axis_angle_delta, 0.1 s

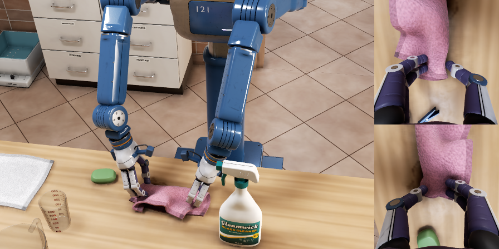R 645 -132 27, 14 32 -94, 99 -8 11, 35, tips 0 -26 145, 12 25 147, -12 26 147. L 648 21 23, 6 -32 -94, -99 12 -10, 35, tips 0 27 146, 12 -25 147, -12 -25 147. Camera 1586 227 1113, -73 -17 -66, -19 98 -5

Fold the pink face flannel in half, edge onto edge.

right position: 0.3 -0.6 -0.4; rotation: -0.50 0.11 0.86 3.4; gripper: 3.6; thumb: 0.0 -0.1 0.1; index: 0.0 0.0 0.0; middle: 0.0 0.0 0.0
left position: 0.2 1.0 -0.3; rotation: 0.45 0.28 0.85 2.6; gripper: 3.5; thumb: 0.0 0.0 0.0; index: 0.0 0.0 0.0; middle: 0.0 0.1 0.0
